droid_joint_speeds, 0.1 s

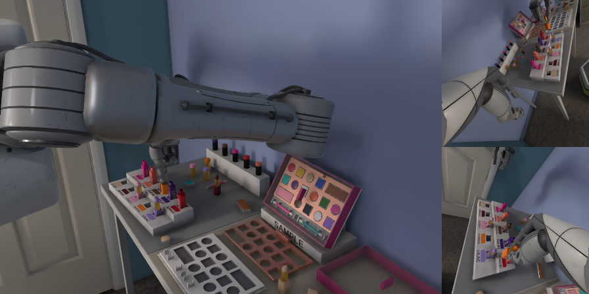R joints 69 31 -74 115 -137 69 -124, 456 81 142, 0 -1 -100, 71 71 0, 2, tips 16 36 134, 17 61 135, 7 47 74, -11 44 65. L joints 23 91 -37 103 118 -48 -52, 524 501 161, 0 0 -100, -56 83 0, 14, tips 15 -29 135, 17 -73 135, 7 -47 80, -11 -43 71. Torso joints 792. Camera -79 -683 614, 64 66 -39, 71 -71 -3

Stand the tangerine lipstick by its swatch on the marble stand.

[0.07, -0.44, -0.31, -0.76, 0.38, -0.78, -0.99, 1.00, 0.000, 0.000, 0.000, 0.000, 0.000, 0.000, 0.000, 0.000, 0.000, 0.000, 0.000, 0.000, 0.00, 0.01, 0.00, 0.03, -0.01, 0.01, 0.02, 0.86, 0.000, 0.000, 0.000, 0.000, 0.000, 0.000, 0.000, 0.000, 0.000, 0.000, 0.000, 0.000, 0.000]
